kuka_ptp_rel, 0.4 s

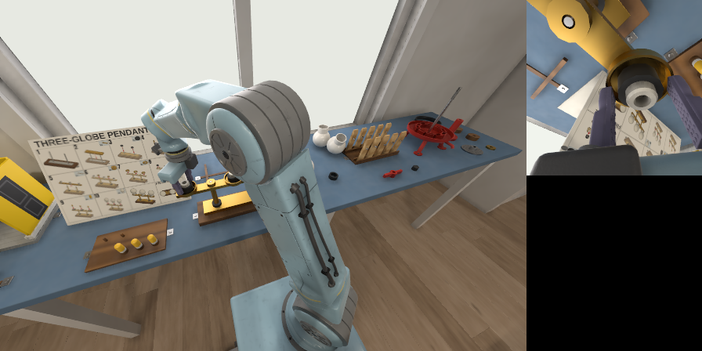R joints -38 20 -9 93 -19 79 127, 475 256 1033, 0 0 -100, -85 52 0, 48. Torso joints 437. Base. Camera 18 159 1429, 69 -23 -69, -32 -95 0

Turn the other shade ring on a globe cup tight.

PTP_REL {A1 5.25, A2 1.46, A3 9.29, A4 -2.55, A5 -3.87, A6 1.19, A7 -42.68}
